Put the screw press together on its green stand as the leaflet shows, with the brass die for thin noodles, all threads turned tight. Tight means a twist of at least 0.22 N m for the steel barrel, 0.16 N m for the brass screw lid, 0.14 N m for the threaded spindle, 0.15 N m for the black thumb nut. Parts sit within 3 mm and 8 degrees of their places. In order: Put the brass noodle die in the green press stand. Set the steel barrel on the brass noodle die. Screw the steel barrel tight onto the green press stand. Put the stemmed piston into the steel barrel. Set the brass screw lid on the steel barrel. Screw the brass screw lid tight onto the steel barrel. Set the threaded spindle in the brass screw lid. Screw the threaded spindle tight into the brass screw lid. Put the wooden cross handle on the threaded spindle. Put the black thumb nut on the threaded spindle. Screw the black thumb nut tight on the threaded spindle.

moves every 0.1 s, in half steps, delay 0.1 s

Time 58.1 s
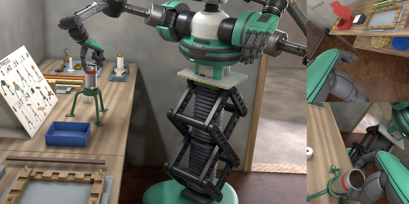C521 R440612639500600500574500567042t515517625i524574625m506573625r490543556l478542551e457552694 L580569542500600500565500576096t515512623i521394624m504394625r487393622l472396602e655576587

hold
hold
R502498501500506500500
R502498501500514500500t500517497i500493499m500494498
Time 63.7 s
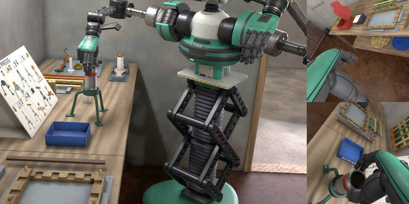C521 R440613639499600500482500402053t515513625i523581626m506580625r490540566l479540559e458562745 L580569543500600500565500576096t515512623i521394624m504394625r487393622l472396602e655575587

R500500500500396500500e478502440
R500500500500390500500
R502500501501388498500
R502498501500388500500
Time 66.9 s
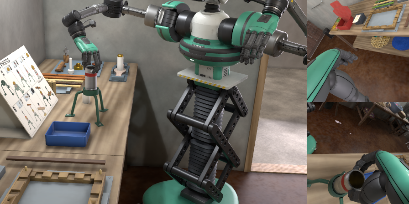C521 R439613638500600501569501427042t513516624i524573625m507573625r491540560l479540555e453558729 L580569542500600500565500576096t515512623i521394624m504394625r487393622l472396602e655575587

R501498503497600501500
R501498503497594501500
R503498503498590499500r499501498l500501498
R504498502500588500500e504512517
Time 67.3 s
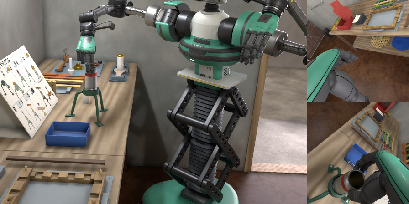C521 R439613639500600501500501400042t514516624i524573625m507573625r491540558l479541553e457560744 L580569542500600500565500576096t515512623i521394624m504394625r487393622l472396602e655575587

R504498502500590500500
R504498502499594502500t505514498m499492498r500502499e490500478
R504498502499600502500
R504498500500608500500
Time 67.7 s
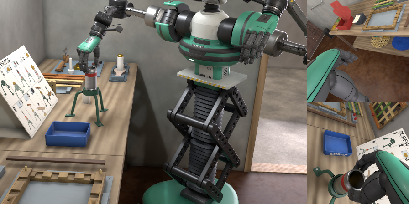C521 R438613639501600500437501422042t514516624i524573625m507573625r490541556l478542551e457561744 L580569543500600500565500576096t515512623i521394624m504394625r487393622l472396602e655575587

R504498500500614500500
R504498500502616501500e486458391
R505498498502614501500e496456385
R505498498502614501500
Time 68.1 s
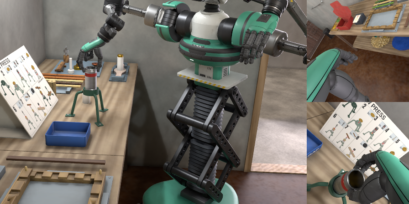C521 R438613640501600499400501494042t515516624i524574625m506572625r490543556l478542551e453555726 L580569543500600500565500576096t515512623i521394624m504394625r487393622l472396602e655575587

R503498497502614501500e506488396
R503500497503614499500e516476402
R503500497503614499500e524470410
R503500497502614501500e524480425
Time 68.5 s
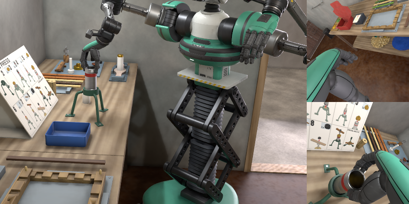C521 R439614640501600499429501571042t515516624i524574625m506572625r490543556l478542551e454550705 L580569543500600500565500576096t515512623i521394624m504394625r487393622l472396602e655575587

R502498496500586500500e517490451
R502498496500540500500t501514498m500493498
hold
hold
